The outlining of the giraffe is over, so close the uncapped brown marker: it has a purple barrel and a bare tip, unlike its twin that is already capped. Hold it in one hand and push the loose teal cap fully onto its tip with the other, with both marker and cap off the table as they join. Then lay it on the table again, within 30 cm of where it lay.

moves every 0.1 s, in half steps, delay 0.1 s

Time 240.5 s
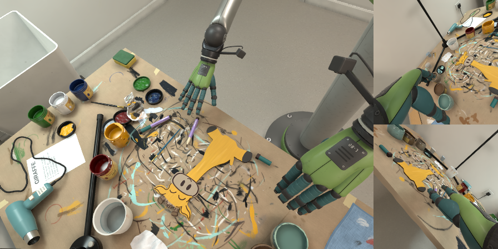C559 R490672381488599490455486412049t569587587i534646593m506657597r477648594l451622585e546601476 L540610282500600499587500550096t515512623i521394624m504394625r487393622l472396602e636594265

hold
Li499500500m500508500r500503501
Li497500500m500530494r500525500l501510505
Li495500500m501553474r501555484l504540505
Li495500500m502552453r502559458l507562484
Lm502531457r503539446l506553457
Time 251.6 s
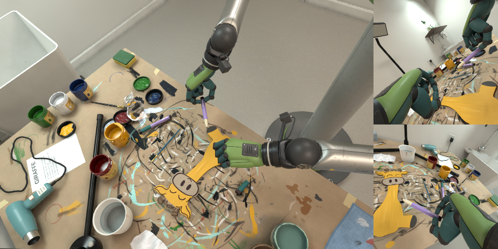C559 R490656363512596476401509487001t518535606i518558607m507545564r490543557l478542551e543599457 L500655312443582507582557491000t517460606i521451607m506455563r490457557l478458551e631632296

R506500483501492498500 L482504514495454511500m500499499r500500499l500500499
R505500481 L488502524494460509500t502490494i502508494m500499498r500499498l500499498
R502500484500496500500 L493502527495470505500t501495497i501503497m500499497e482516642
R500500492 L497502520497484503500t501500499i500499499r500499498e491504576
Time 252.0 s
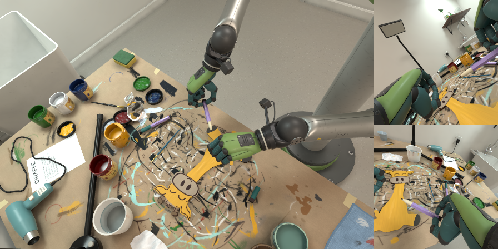C559 R491656360515596477402510482001t518535606i518558607m507545564r490543557l478542551e543599454 L497656314438577486576563515000t517460606i520451607m506455563r490457556l478458551e628647335

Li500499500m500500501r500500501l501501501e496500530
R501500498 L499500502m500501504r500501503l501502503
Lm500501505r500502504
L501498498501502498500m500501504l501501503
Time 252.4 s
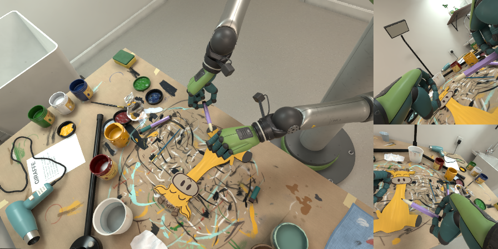C559 R491656359515596477402510480001t518535606i518558607m507545564r490543557l478542551e543599453 L496656316438576481574565520000t518461606i520449607m506455563r490457556l478459551e627647344

L510498486504512493500t500504500i500495500m500501504r500502503l501501503
L519498474506522485500t499508499i498487501m500501505r500501504l500501504
L530500462508534475500t500512500i498483501m500500505
L536500456510542470500t500510501i498486501m500500506
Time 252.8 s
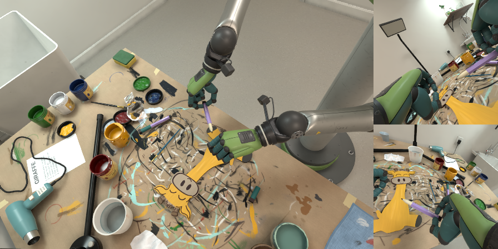C559 R491656359515596477402510481001t518535606i518558607m507545564r490543557l478542551e543599453 L498656314441580487578560515000t517465605i519444607m506457568r490459561l479460555e629647331

L540500448509546465500t500507502r500500502l500500502
L543500445508548463500r500500502e500384326
L544500441504548460500i500500499r500500502e487388368
L544498441502550459500r500500502l501500501e473408412
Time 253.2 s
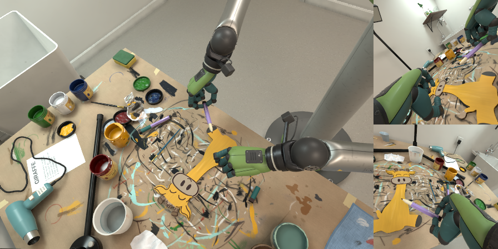C559 R491656359515596477402510481001t518535606i518558607m507545564r490543557l478542551e543599453 L507656305461592507592539490016t517475607i517430608m506457574r490459564l478461558e632628291

L542500443498550458500
L541506445496548460500
L534532455496540468500r500500501l500500501
L526560470496530476500
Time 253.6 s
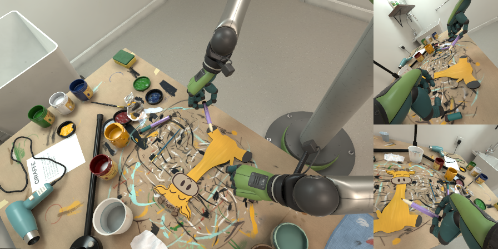C559 R491656359515596477402510481001t518535606i518558607m507545564r490543557l478542551e543599453 L518657293495599514590511457017t517475607i517431607m506457574r490459565l479461559e624613278

L514568485497518487500
L503556495
L501534498
L500512500
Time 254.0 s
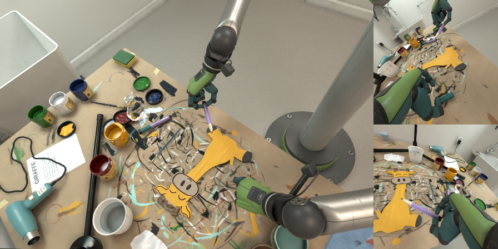C559 R491656359515596477402510481001t518535606i518558607m507545564r490543557l478542551e543599453 L522670288507599512583501444017t517475607i517431607m506457574r490459566l479461560e619614281

hold
hold
L503512497496498501500
L505524495495498503500
